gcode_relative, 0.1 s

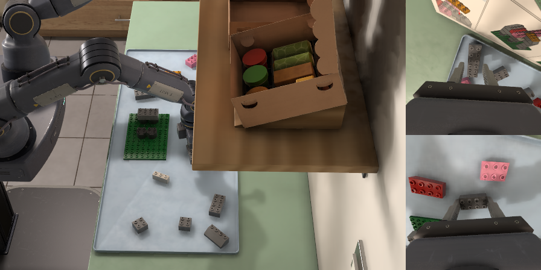R 579 -74 26, 0 0 -100, 26 -97 0, 62. L 654 369 57, 0 0 -100, 34 -94 0, 43. Base. Camera 646 -1363 1449, -2 69 -72, 100 2 -1

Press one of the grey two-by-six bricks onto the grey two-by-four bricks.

T1 G91 G1 X-0.7 Y1.2 Z6.0 A0.0 B0.1 C1.0 S52.5
